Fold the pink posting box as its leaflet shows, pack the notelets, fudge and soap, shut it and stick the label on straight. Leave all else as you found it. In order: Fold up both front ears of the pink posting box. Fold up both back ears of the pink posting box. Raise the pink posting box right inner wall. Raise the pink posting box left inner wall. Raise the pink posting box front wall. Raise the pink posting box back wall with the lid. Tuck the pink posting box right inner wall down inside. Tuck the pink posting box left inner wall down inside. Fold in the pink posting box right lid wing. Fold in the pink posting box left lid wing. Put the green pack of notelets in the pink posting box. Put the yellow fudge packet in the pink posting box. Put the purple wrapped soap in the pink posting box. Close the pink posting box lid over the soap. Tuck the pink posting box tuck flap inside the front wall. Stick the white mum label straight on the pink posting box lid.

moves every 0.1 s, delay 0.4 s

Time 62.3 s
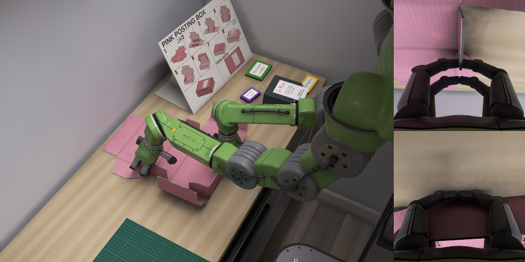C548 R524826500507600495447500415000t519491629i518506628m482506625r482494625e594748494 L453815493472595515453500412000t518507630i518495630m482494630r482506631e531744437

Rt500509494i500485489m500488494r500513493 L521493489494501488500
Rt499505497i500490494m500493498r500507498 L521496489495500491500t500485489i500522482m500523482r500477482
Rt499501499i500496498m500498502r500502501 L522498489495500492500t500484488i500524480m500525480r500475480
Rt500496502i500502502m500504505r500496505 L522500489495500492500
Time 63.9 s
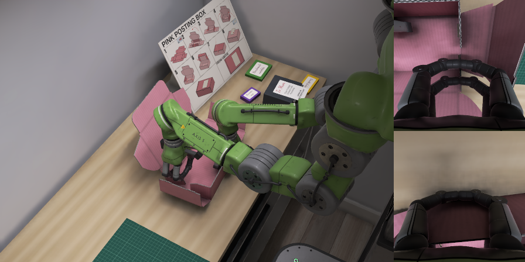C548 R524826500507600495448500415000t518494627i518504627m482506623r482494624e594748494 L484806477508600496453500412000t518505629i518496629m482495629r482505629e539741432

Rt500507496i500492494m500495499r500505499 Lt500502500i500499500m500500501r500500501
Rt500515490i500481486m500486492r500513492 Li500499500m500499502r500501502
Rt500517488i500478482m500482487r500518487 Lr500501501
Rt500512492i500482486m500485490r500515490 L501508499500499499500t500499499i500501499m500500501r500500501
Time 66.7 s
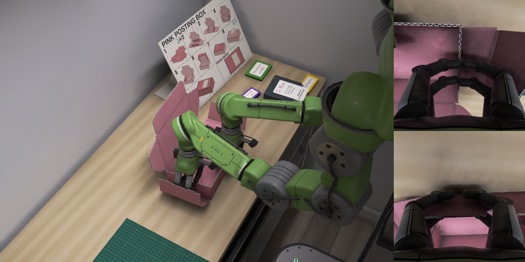C548 R524816501502600499457500410013t518485630i518514630m482517630r482483630e599747493 L491810473501600499458500409000t518511631i518496628m482491631r482505626e550747424

Rt500501500i500499500m500498500r500502500
L500500500500500500500t500496498r500501502
Ri500499500 Li500502500m500507497
Rm500499500r500501500
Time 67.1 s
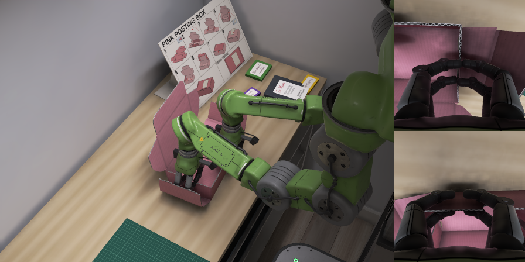C548 R524815501502600499457500410012t518486630i518514631m482515631r482485631e599746493 L491810473501600499458500409000t518511631i518497628m482489631r482503626e550747424

Rt500501500r500501500 L501501500
Rm500499500
R501497500t500502499i500497499m500497499r500503499e499495500 L501503500e499495501
R501494500500499500500t500503499i500495498m500495498r500505498 L501506500e499496501
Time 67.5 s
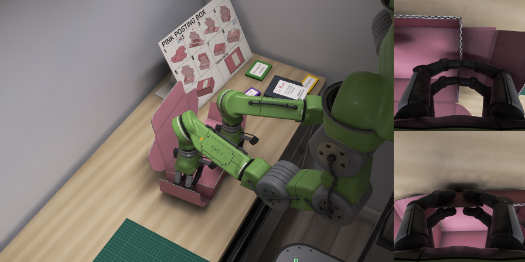C548 R524815501502600499457500410010t518487631i518513631m482514631r482486631e599746493 L491809473501600499458500409000t518510630i518497628m482492630r482504627e550747424

R500483502t500502499r500504498 L501507500e499500501
R499468505501500501500i500498499m500498499r500502499
R492465515t500502499i500497499m500497499r500503499
R484479528499500499500t500500501i500502502m500502502r500499502
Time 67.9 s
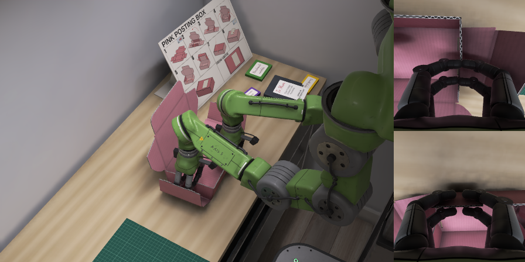C548 R525814501502600499457500410008t518488630i518512630m482512630r482488630e600746493 L491809473501600499458500409000t518509630i518497628m482492630r482505627e550746424

R477492538498500497500t500503501i500497502m500497502r500503502
R474497542499500496500t500504502r500503502 Lt500496498i500503500m500505498r500498501
R476501539499500497500t500504500i500496500m500496500r500504500
R480505532500499498500t500502499i500496498m500496498r500504498
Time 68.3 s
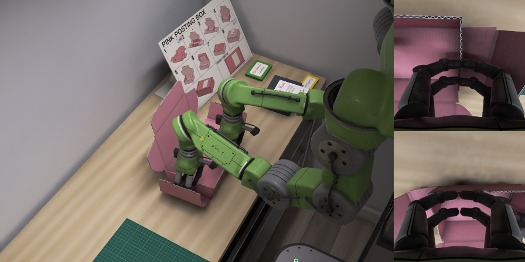C548 R523803504501600500458500409002t518490629i518508629m482508629r482492629e599742494 L491809473501600500458500409000t518509630i518497628m482492630r482505627e550746424

R487511522500500499500t500508494i500487491m500487491r500513491
R494516510t500505497i500491495m500492495r500508495
R499517502t500502499i500497498m500497498r500503498
R501512499t500501499m500497499
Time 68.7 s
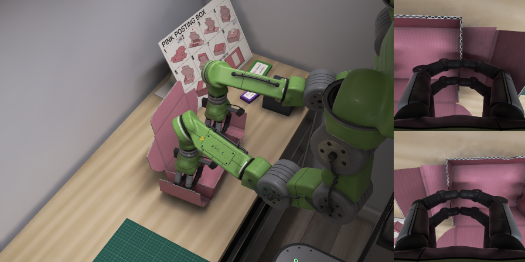C548 R514802520506600497458500409000t518494631i518507631m482507631r482493631e584737501 L491810473501600500458500409000t518509630i518497628m482492630r482505626e550746424

R504510498t500501499m500497499r500502500 L500507500
R505511497t500501499i500497498m500497499 L500508500m500506497r500497501
R506512497t500501499m500497499r500501501 Lt500495498i500504500m500507497r500496500
R506512497m500497499 Lt500495497i500505498m500508495r500496499
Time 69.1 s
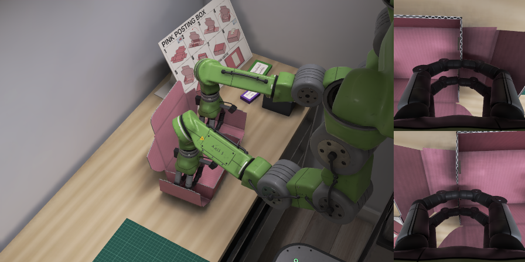C548 R510807526507600497458500409000t518494630i518506630m482506630r482495629e578737505 L491810473501600500458500409000t518509630i518497628m482492630r482505626e550746424

R505511497 L501508500t500494497i500506498r500495498
Ri500498499 Li500507498m500509495r500494498
Rm500497500 Lt500493496i500508497m500510494r500493497
Rt500501499r500500503
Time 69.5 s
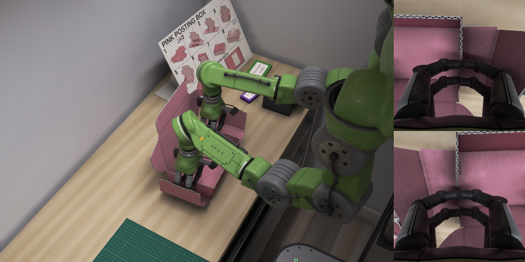C548 R511808526505600498458500409000t518493630i518506630m482507630r482495627e580738504 L491810473501600500458500409000t518509630i518497627m482492630r482505628e549745424

Lt500492496i500509496m500511493r500492496
R502508499 Li500510496m500512493r500491496
R504510499499499498500 Lt500491495i500511495m500513492r500490495
R504511498r500500504
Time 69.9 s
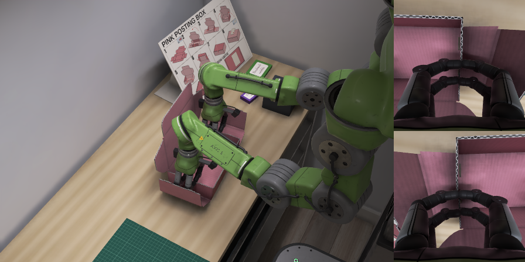C548 R512809525505600498458500409000t518493630i518506630m482508630r482495625e582739503 L491810473501600500458500409000t518509630i518497627m482493630r482505628e549745424

Lt500490494i500512494m500514491r500489494
R502504499 Li500513494m500514490r500488493
R501494500t500499499i500501499m500498499r500497505 Lt500489494i500514493m500515490r500487492
R502481500498500499500t500495500i500506500m500503500r500492505 Lt501489493m500515489r500486491
R503466499496500503500t500493500i500508500m500506499r500491503 Lt501488492i500515491m500516489
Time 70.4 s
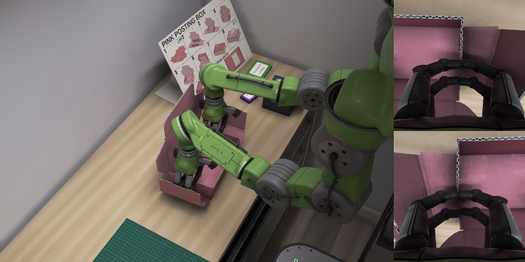C548 R513810525505600498458500409000t518493630i518506630m482509630r482496624e582740503 L491810473501600500458500409000t518509630i518497627m482494630r482505628e549745424

R507459502494500507500t500495501m500505501 Li500516490m500517489r500485491
R511459509491501509500t500496501i500506501m500505501r500495501 Lt500487492i500517489m500518488r500484490
R515468521488501509500t500497500i500504500m500504500r500496500
R519486535486500508500t500497500i500503500 Lt499486491i500518488m500519487r500483489
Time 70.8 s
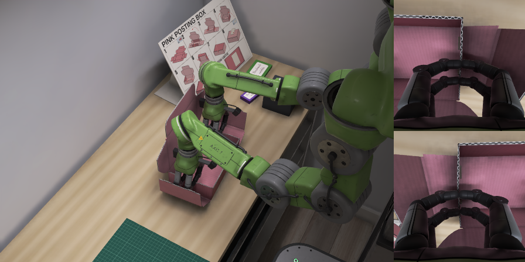C548 R513807525506600496458499409000t518491630i518507630m482508630r482493629e583738503 L491810473501600499458500409000t518509630i518497628m482494629r482505628e549746424

R522501544486500506500t500497500i500502500m500503500r500497500 Lm500520486r500482488
R522507548487500506500i500502500 Lt500486490i500519486m500520485
R522509547487500506500t500498500i500502500m500503500r500497500 L502507498t500485490i500520486m500521485r500481487
R521512544487500506500i500502500m500502500r500498500 Lm500521484r500480486
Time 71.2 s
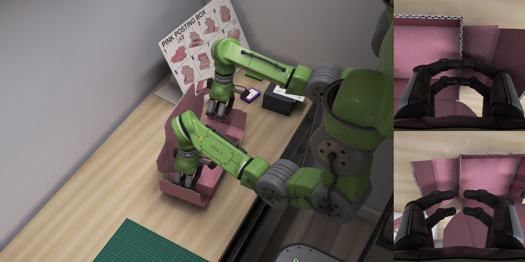C548 R516791529493599485459484411015t518485631i518515631m482515631r482485631e590735505 L491810473501600500458500409000t519508630i518497628m482494629r482505628e549746424

R518519536488500505500 Lt500484489i500521485m500522484
R510531520490500505500 Li500522484m500523483r500479485
R504539505492500504500 Lt500484488i500523483m500523482r500478484
R500543497494501503500 Lt500483488m500524482
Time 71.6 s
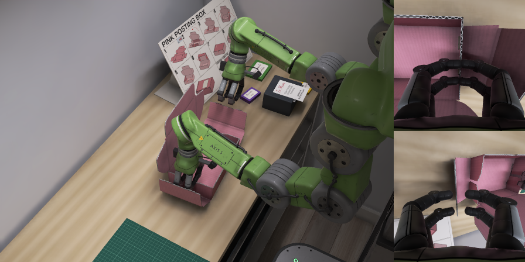C548 R525793548484592465461462416020t518482631i518518630m482518631r482482631e592734517 L491810473501600500458500409000t518508630i518497628m482494629r482505628e549746424

R499536495496501503500 Lt500483487i500524482m500524481r500477483
R499521496 Li500524481m500525480
hold
hold
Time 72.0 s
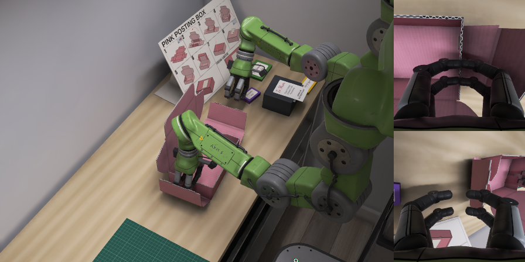C548 R530804557478584450465446424022t518481630i518519631m482519631r482481631e590735529 L491810474501600500458500409000t518508630i518497628m482494629r482505628e549746424

hold
hold
hold
R499500498
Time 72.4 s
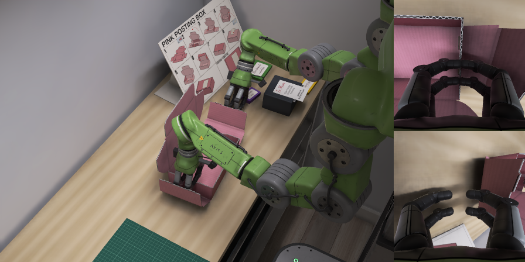C548 R530814557476581447466441426022t518481630i518519631m482519631r482481631e589738532 L491810474501600500458500409000t518507629i518497628m482494629r482505628e549746424

hold
R499500498
hold
hold
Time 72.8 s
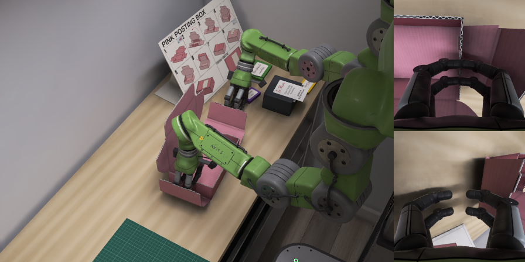C548 R529814556476581447466442426022t518481630i518519631m482519631r482481631e590738531 L491810473501600500458500409000t518507629i518497628m482494629r482505628e549746424

R494497487498500501500t500499500i500501500m500501500r500499500
R488495474495500502500t500498500i500502500m500502500r500498500
R486494468493500503500t500497500i500503500m500503500r500497500
R486493469491500504500
R487493469489500505500t500497500i500504500m500503500r500497500e497503496
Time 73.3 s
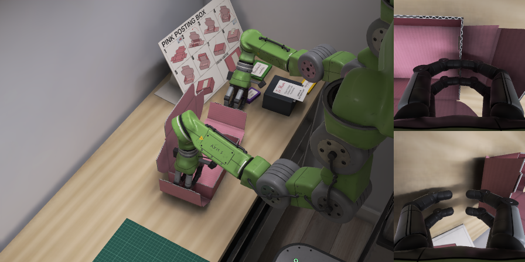C548 R529814556476581447466442426022t518481630i518519631m482519631r482481631e589738531 L491810473501600500458500409000t518507629i518497628m482494629r482505628e549746424

R487494470486500506500i500502500e497503498 Lm500524481
R487495470485500507500t500497500i500504500m500504500r500497500
R487495470485500508500
R487496471487500507500m500503500
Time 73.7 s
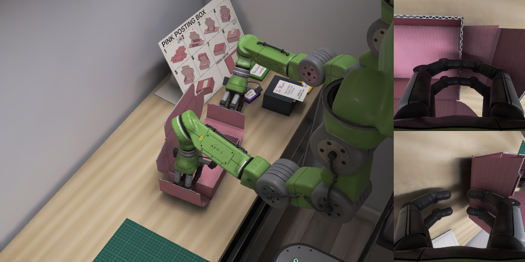C548 R524812545472575440468434432027t518478630i518521631m482521631r482478631e589739527 L491810473501600500458500409000t518507629i518497628m482494629r482505628e549746424

R488498472491500504500m500503500
R489499476502500500500
R492499481512500496500
R495500487517501495500i500501501m500499500
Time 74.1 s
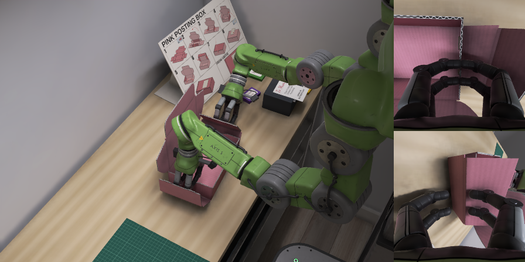C548 R518809532466559426475419447033t518475630i518525630m482524630r482475631e587740527 L491810474501600500458500409000t518507629i518497628m482494629r482505628e549746424

R496502493519501496500
R497503496519501497500i500501502
R497504497519501497500i500500502
R497505497519502498500
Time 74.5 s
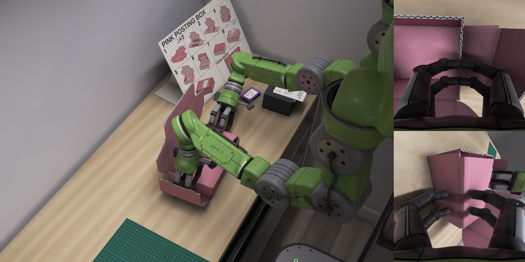C548 R514808523466559427476419446035t518475630i518526630m482527630r482475631e588742521 L491810474501600500458500409000t518507629i518497628m482494629r482505628e549746424

R497505498520502500500
R498506498520503502500t500503499i500495498m500496499r500505498
R498506499519503503500i500493497m500495498r500506498
R498506499519504503500t500503499
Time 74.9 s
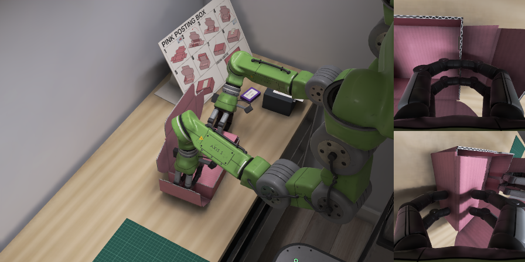C548 R512809521469577445471437428037t518475630i518527631m482526630r482475631e593744511 L491810473501600500458500409000t518507629i518497628m482495629r482505628e549746424

R498506499519504503500i500496499
R498506500519505505500i500498500m500499500
R498507501518505506500m500499500
R499507501518505507500t500503500i500495500m500496500r500505499
